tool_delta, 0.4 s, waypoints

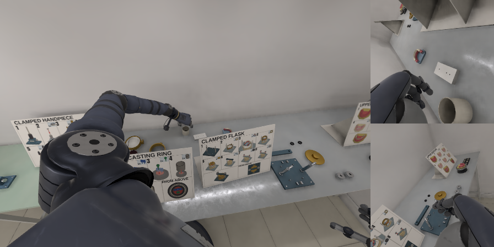R 441 427 40, -27 55 79, 95 2 31, 96, tips 15 -12 123, 21 106 124, 4 106 125, -13 107 122, -28 104 102. L 5 704 591, 7 93 35, -98 0 20, 41, tips 15 -8 124, 15 -85 126, 6 -43 74, -10 -40 66, -21 -39 60. Base. Head 41 49. Camera 788, 0 75 66, 100 0 0

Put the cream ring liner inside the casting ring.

R500500500 L510501527500500500501t500500500i500500500m500500500r500500500l500500500 B500500500 E499500
